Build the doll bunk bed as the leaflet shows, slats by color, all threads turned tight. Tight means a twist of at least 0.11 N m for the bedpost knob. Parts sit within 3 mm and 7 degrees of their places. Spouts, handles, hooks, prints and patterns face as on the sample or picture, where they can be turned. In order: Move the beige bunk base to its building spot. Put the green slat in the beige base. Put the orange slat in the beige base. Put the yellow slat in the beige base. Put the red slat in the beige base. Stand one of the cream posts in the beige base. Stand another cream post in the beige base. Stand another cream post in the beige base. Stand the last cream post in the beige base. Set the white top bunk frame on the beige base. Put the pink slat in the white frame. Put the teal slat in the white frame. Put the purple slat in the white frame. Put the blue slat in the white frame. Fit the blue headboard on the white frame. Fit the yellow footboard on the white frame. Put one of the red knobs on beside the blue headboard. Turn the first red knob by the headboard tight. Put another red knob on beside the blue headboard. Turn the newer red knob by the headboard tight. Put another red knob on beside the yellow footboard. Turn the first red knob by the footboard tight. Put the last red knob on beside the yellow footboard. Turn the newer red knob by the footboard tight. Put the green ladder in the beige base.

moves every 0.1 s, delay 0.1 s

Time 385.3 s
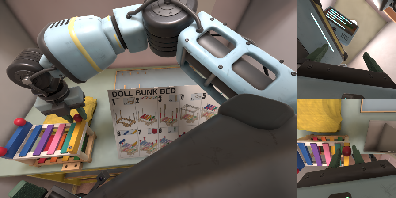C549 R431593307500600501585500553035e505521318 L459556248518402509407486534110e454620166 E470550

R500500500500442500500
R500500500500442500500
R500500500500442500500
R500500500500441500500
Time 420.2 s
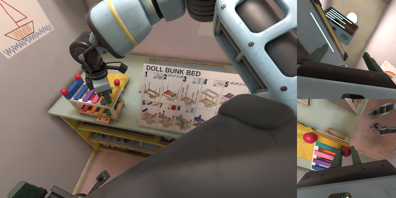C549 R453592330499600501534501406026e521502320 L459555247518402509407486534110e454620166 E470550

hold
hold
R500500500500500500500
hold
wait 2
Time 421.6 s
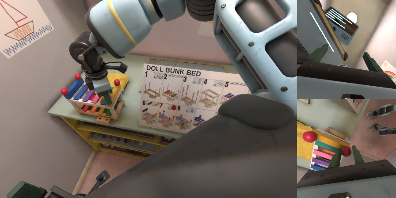C549 R453593330499600501559501419035e522504322 L459555247518402509407486534110e455620166 E470550

R500500500500445500500
R500500499500443500500
R500500500500442500500
R500500500500442500500e504510506
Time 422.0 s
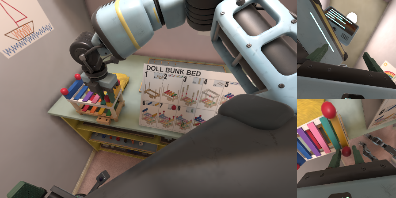C549 R453593330499600501599501489035e525510326 L459555247518402509407486534110e455620166 E470550

R500500500500443500500
R500500500500443500500
R500500500500442500500
R500500500500442500500
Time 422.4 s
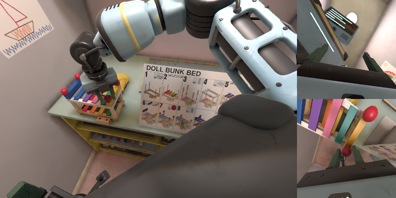C549 R453593330500600501573500568035e526515328 L459555247518402509407486534110e455620166 E470550

R500500500500443500500e502507503
R500500500500443500500
R499500500500442500500
R500500500500442500500
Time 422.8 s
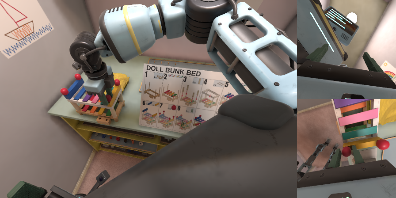C549 R453593330500600501497499600035e527519330 L459555247518402509407486534110e454620166 E470550

R500500501500442500500
R500500500500442500500e501506502
R500500500500442500500
R500500500500443500500
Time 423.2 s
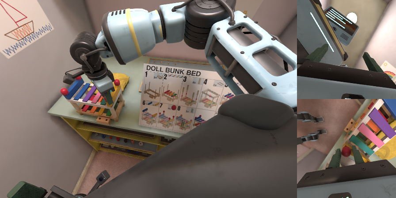C549 R453593330500600501422499563035e528522331 L459555247518402509407486534110e455620166 E470550

R500501500500446500500
R500500500500454500500e501503501
R500500500500466500500
R500499500500479500500
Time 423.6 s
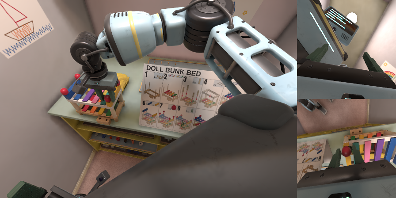C549 R453593330499600501400499501035e529524332 L459555247518402509407486534110e455620166 E470550

R500500500500489500465
hold
hold
hold
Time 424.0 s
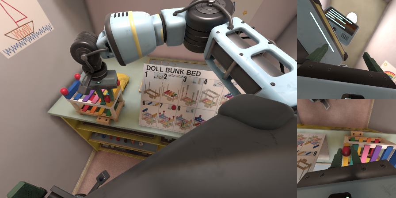C549 R453593330499600501400499491026e529525332 L459555247518402509407486534110e455620166 E470550

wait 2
R500500500500516500500
R500501500500532500500
R500501500500543500500
R500501500499549500500e498493498
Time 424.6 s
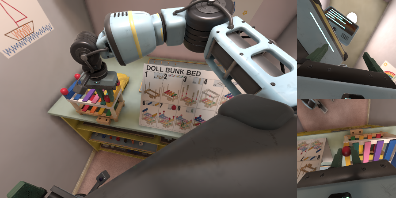C549 R453593330499600501402499521026e529524332 L459555247518402509407486534110e455620166 E470550

R500501500499553500500
R500501500500554500500
R500501500500553500500
R500501500500553500500
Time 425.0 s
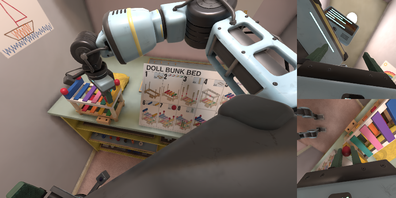C549 R453592330499600501446499584026e528521331 L460555247518402509407486534110e455620166 E470550

R499501500500554499500e497491496
R499501500500554499500
R499501500500553500500
R500501500500553500500
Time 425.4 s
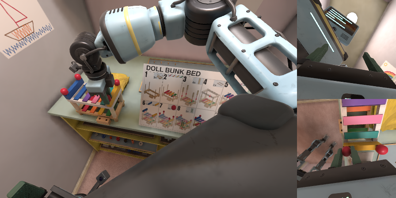C549 R453593330500600501522499598026e527518330 L459556247518402509407486534110e454620166 E470550

R500501500500553500500e497489496
R500501500500554500500
R500501501500554500500
R500501501500553500500
